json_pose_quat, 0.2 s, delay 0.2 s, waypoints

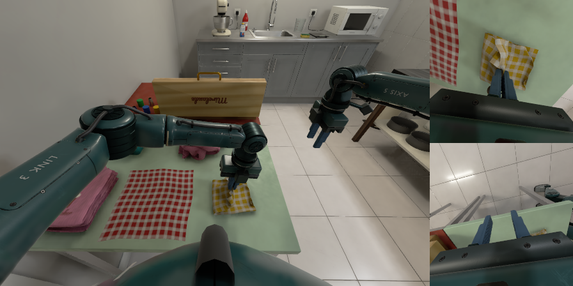R 534 -340 971, -1 1 -100, -100 1 1, 40. L 417 -58 873, -2 16 -99, 4 -99 -16, 4. Base. Head 0 43. Camera 112 0 1350, 73 0 -68, 0 -100 0
{"right": {"position": [0.534, -0.340, 0.971], "rotation": [0.001, 0.703, -0.711, -0.007], "gripper": 0.040}, "left": {"position": [0.417, -0.058, 0.873], "rotation": [0.080, -0.997, -0.022, 0.006], "gripper": 0.004}, "base": [0.000, 0.000, 0.000], "head": [-0.001, 0.752]}

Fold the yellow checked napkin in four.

{"right": {"position": [0.534, -0.339, 0.970]}, "left": {"position": [0.418, -0.073, 0.859], "rotation": [0.100, -0.995, -0.026, 0.006]}}
